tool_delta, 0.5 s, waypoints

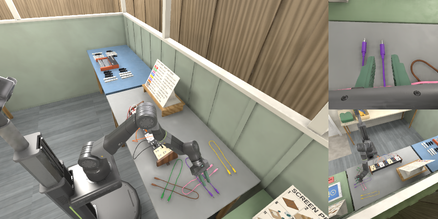R 272 942 445, 41 70 -59, -81 -1 -58, 26. Base. Camera 1012, 2 65 76, 100 -2 0

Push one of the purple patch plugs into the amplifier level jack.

R495498528501500501500 B500500500
